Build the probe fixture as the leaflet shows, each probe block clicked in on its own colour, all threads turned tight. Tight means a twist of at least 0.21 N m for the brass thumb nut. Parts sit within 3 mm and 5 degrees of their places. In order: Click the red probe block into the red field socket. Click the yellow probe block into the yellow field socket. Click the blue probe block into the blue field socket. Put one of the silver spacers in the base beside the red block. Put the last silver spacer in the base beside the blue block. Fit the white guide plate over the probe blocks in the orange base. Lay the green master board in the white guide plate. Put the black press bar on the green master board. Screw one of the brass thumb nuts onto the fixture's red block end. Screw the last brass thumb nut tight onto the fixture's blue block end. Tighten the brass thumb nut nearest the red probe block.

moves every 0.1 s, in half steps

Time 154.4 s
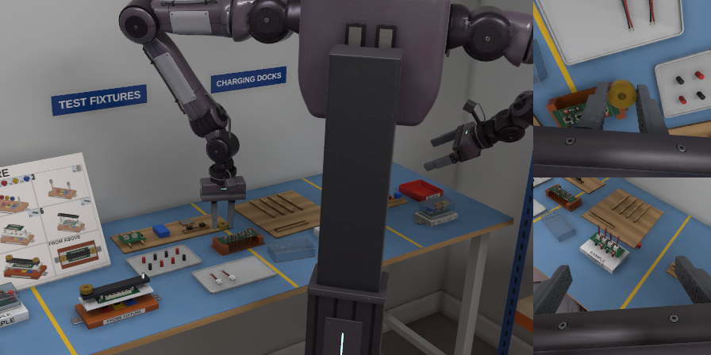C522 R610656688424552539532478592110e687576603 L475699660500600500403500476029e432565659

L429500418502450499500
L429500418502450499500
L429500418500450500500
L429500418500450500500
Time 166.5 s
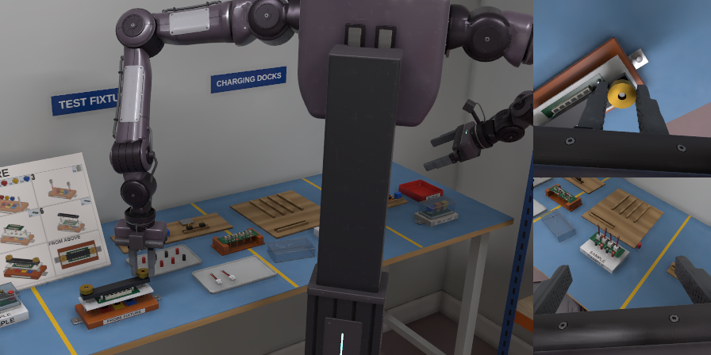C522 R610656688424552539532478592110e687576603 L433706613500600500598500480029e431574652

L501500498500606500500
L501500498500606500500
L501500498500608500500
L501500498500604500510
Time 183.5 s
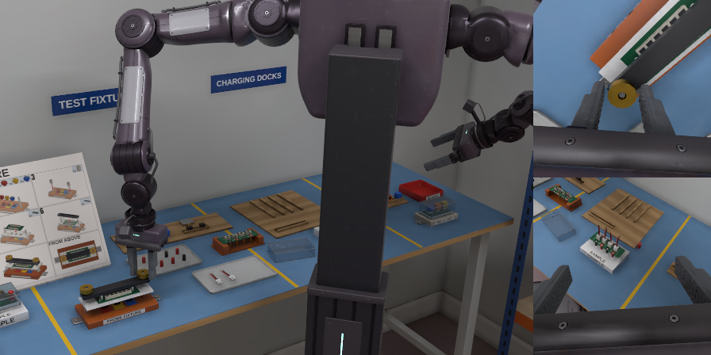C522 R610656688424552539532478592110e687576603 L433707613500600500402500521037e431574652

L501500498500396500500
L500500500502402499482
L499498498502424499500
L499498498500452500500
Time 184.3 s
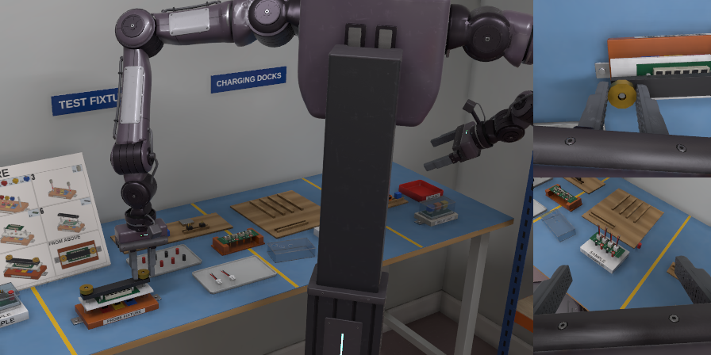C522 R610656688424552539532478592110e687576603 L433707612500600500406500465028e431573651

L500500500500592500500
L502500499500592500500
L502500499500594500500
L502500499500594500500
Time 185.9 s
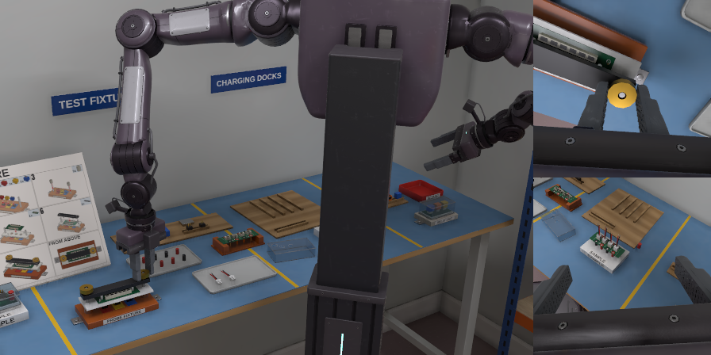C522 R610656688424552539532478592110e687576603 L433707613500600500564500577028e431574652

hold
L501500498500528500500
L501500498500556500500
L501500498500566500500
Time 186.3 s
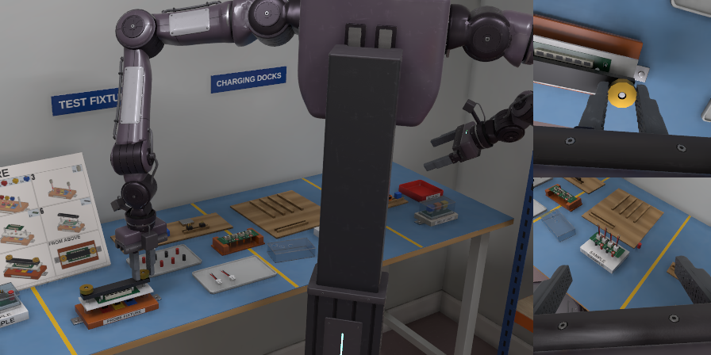C522 R610656688424552539532478592110e687576603 L433707612500600500579500561027e431574652

L500500500500566500500
L500500500500568500500
L500500500502570499500
L502500499502570499500
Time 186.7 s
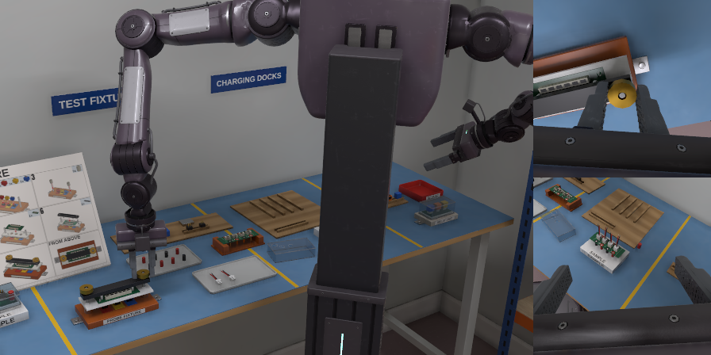C522 R610656688424552539532478592110e687576603 L433707613500600501599500517029e431574652

L501500498500564500500
L501500498500540500500
hold
L501500498500502500500
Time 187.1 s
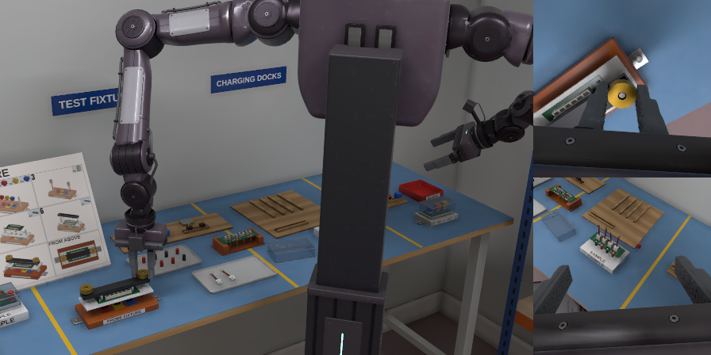C522 R610656688424552539532478592110e687576603 L433707613500600501599500487028e431574652

hold
L502500499500500500514
hold
hold
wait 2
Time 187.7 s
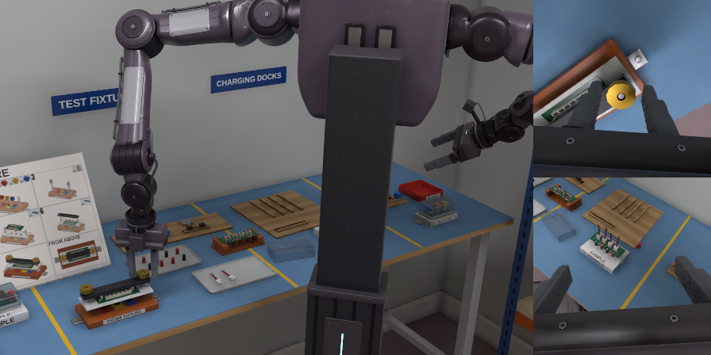C522 R610656688424552539532478592110e687576603 L434707613500600500599500486042e431574652

hold
L499496496500498500500
L499476496500490500500
L499458496500476500500
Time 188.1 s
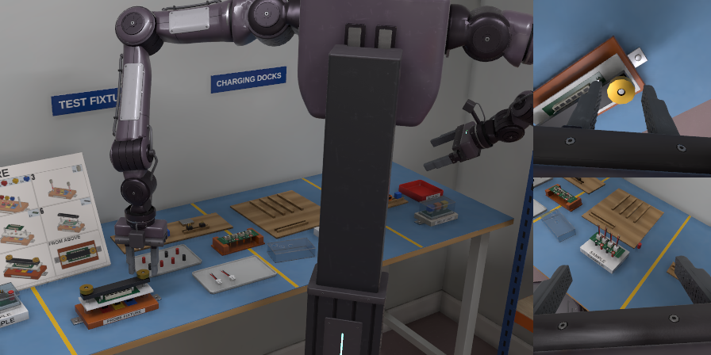C522 R610656688424552539532478592110e687576603 L433704612500600500600500492042e431572652

L492462494500456500500
L487476489500440500500
L474486482500432500500
L462492475500430500500
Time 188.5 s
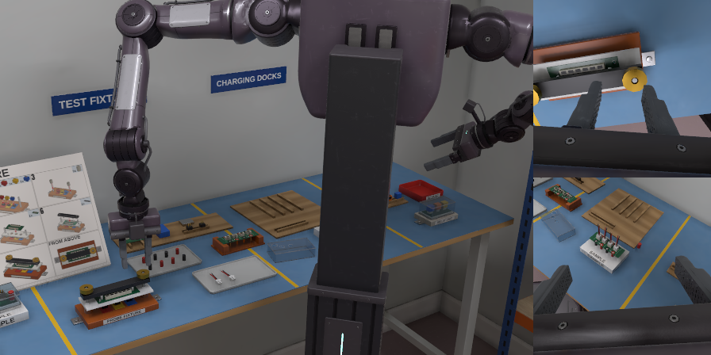C522 R611656688424552539532478592110e687576603 L429699610500600500593500538042e431569654

L459496472500430500500
L461498472500432500500
L463500473500432500500
L463500473500430500500
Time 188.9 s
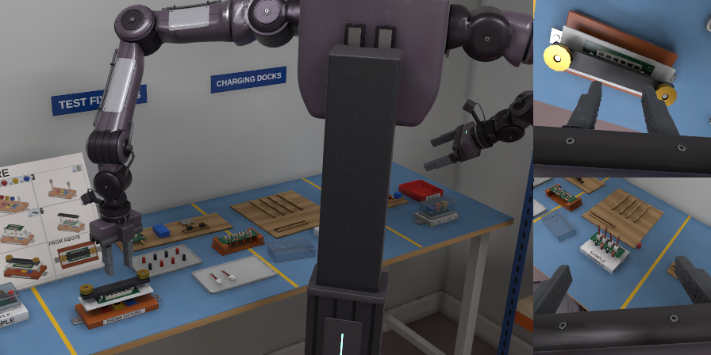C522 R610656688424552539532478592110e687576603 L420699604500600500561500580042e431572651

L462498475500430500500
L461498473501430502500
L461500473501430502500
L459500474500430500500
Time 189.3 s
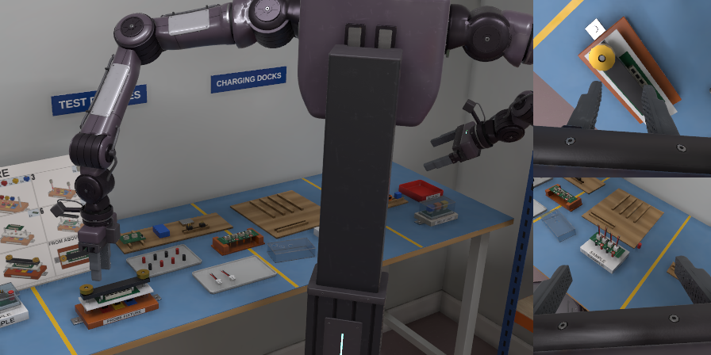C522 R610656688424552539532478592110e687576603 L411699598500600500511500599042e431576647

L461502473500430500500
L467508478500434500500
L479520483500444500500
L489530491501458502500
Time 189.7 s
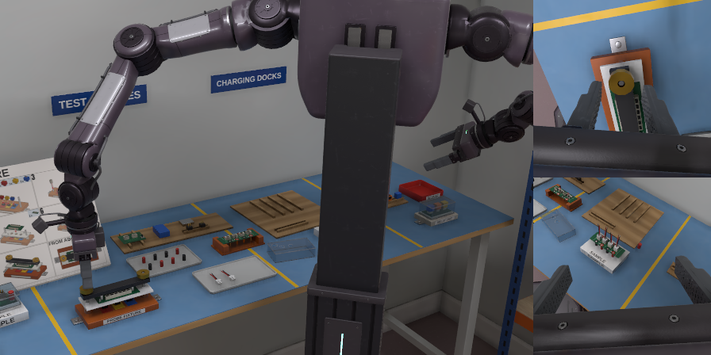C522 R610656688424552539532478592110e687576603 L405702594500600500466500594042e432580641

L496532495500478500500
L500528500500494500500
L500516500
hold
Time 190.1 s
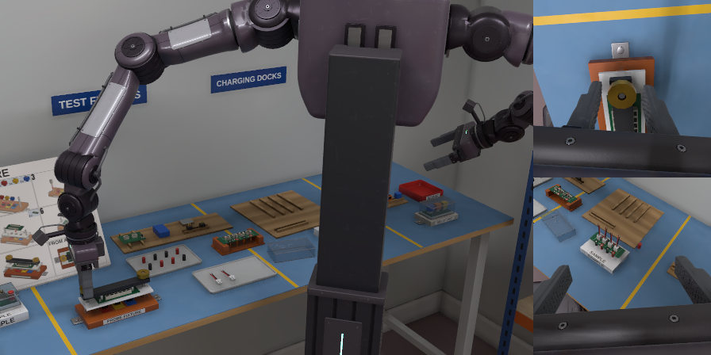C522 R610656688424552539532478592110e687576603 L404707594500600500460500592042e433584638

hold
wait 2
L502500499500500500477
L504500499500502500500
L504500499500512500500
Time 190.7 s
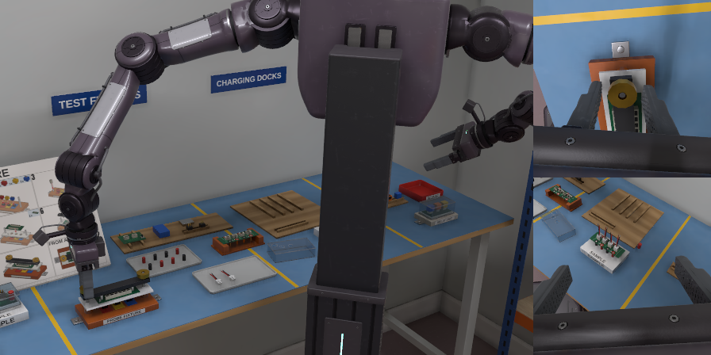C522 R610656688424552539532478592110e687576603 L405707594500600500462500592041e433584638

L502498499500528500500
L500498500500556500500
L499498498501580502500
L499498498501588502500
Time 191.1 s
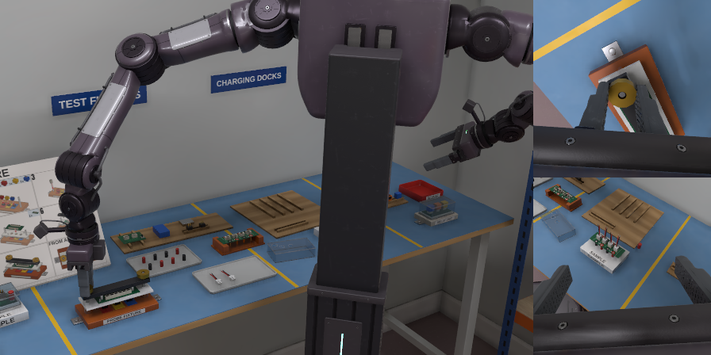C522 R610656688424552539532478592110e687576603 L405707594500600500507500600027e433585639

L500498500500590500500e503512510
L500498500500592500500
L500498500500590500500
L500498500500580500500
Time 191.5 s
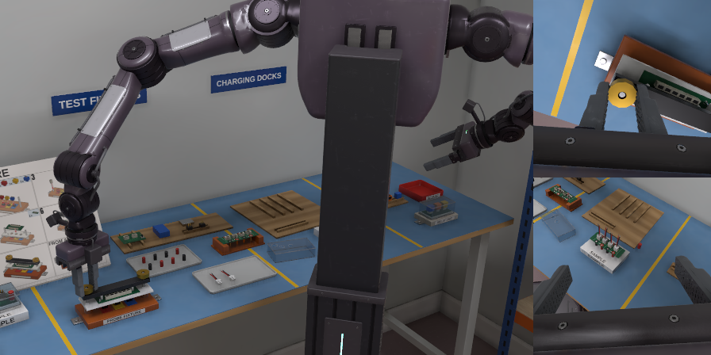C522 R610656688424552539532478592110e687576603 L405707594500600500567500574027e434587640

L500498500500568500500
L502498499500542500500
hold
hold
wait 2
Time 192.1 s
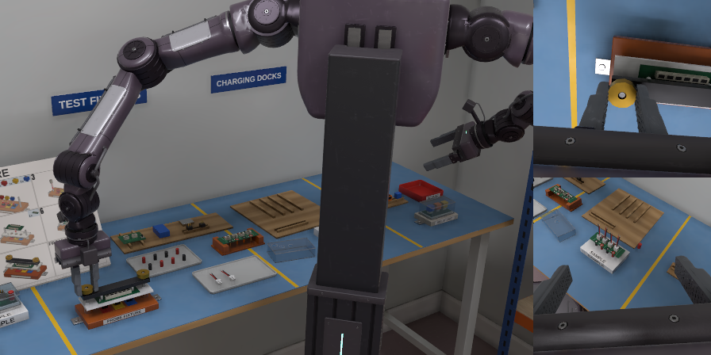C522 R610656688424552539532478592110e687576603 L405707594500600500583500556027e434587641

L502498499502532499500
L502498499502558499500
L502498499500568500500
L502498501500570500500
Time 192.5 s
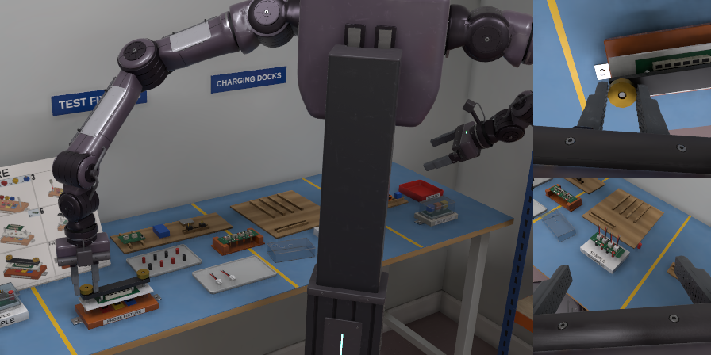C522 R610656688424552539532478592110e687576603 L405707594500600500596500526029e434588641

L502498501500570500500
L502498499500568500500
L502500499500566500500
L501500498500560500500
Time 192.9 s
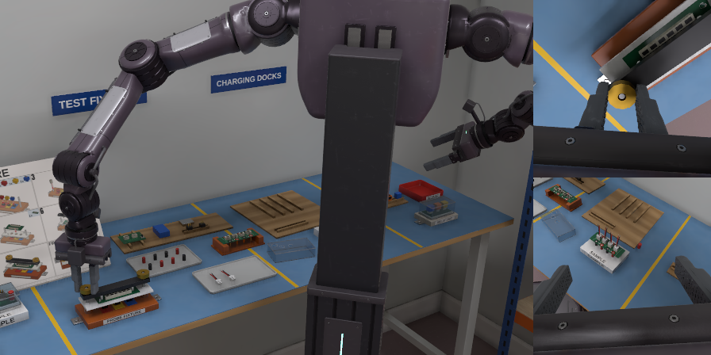C522 R610656688424552539532478592110e687576603 L405707594500600500597500475028e435589642

L501500498502538499500
hold
L501500498500504500500
hold
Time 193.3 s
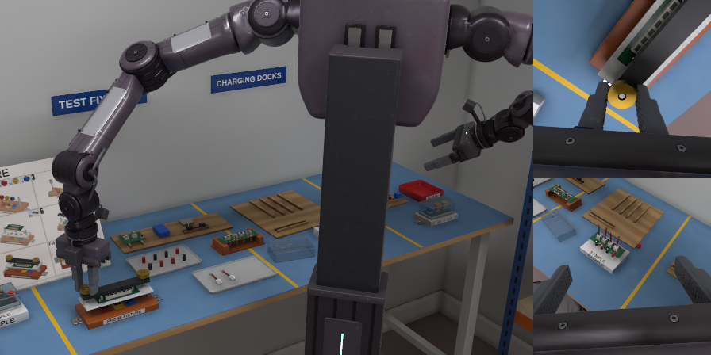C522 R610656688424552539532478592110e687576603 L405707594500600500592500461028e435590642

L501500498500504500514
hold
hold
hold
hold
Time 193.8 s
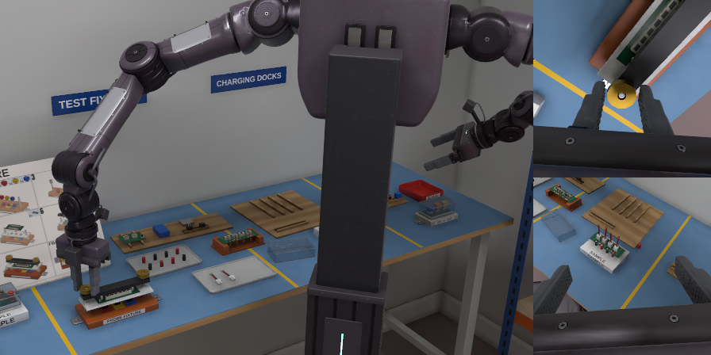C522 R610656688424552539532478592110e687576603 L405707594500600500592500460042e435590642

L502498499
L502494499
L500476500
L500454500499500502528
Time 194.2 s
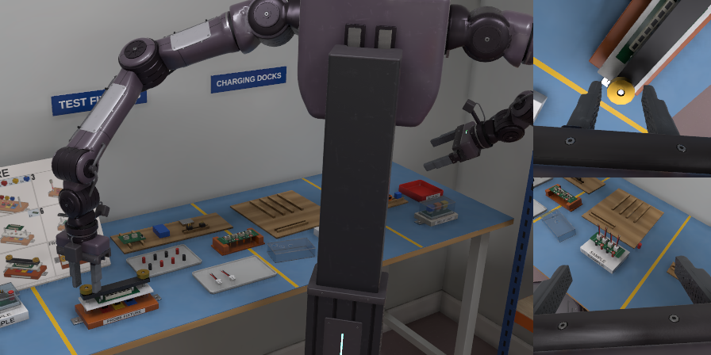C522 R610656688424552539532478592110e687576603 L405703594500600500591500459049e434588643

L499440498496500507500
L499438498494500514500
L500440500490500524500
L502442499486500531500
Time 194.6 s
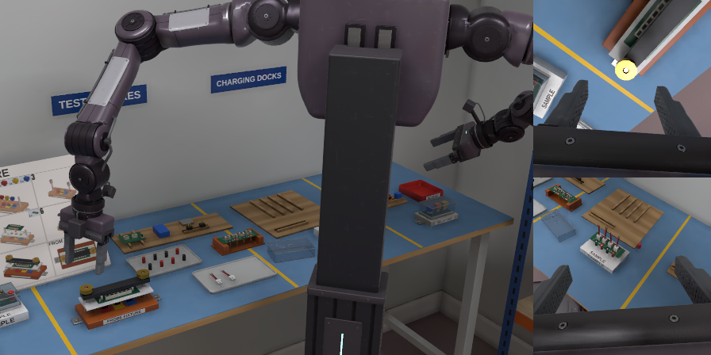C522 R610656688424552539532478592110e687576603 L404690594485599494591511459070e431574651

L504444501487500529500
L506448498489500522500
L503470497493500512500
hold
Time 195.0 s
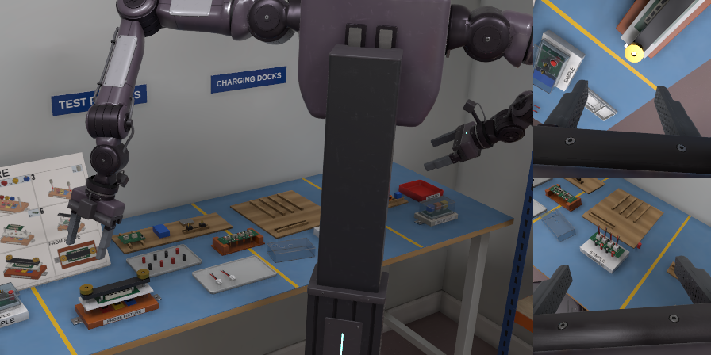C522 R611656688424552539532478592110e687576603 L405682595472595487588520458070e431562655

L499500498
hold
hold
hold
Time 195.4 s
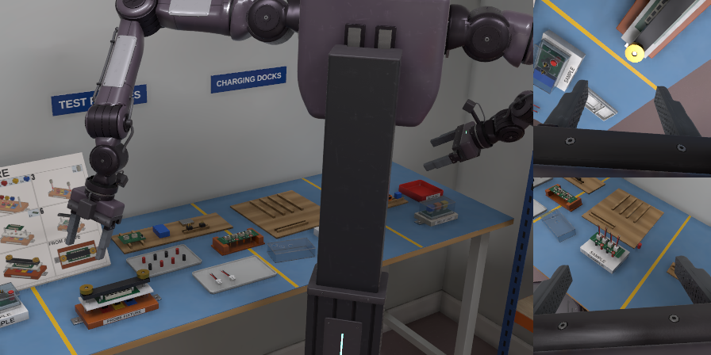C522 R610656688424552539532478592110e687576603 L405682595472595487588520458070e431561655

hold
hold
hold
hold
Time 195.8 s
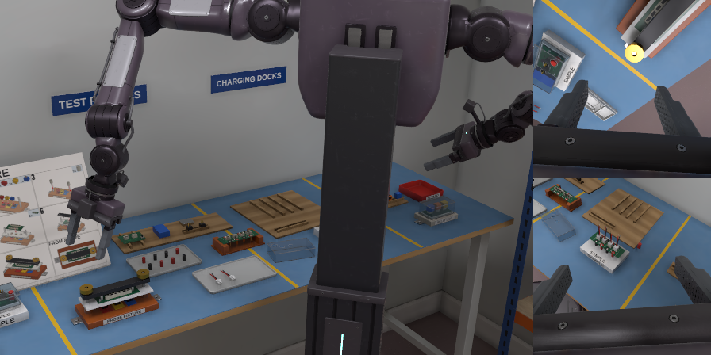C522 R610656688424552539532478592110e687576603 L405682595472595487588520458070e431562655

hold
hold
hold
hold
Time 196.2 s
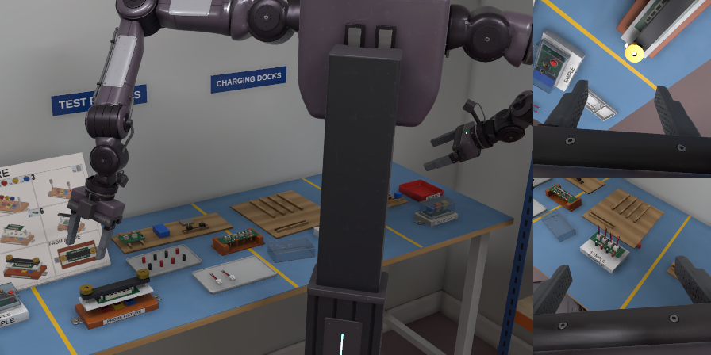C522 R610656688424552539532478592110e687576603 L405682595472595487588520458070e431562655

done
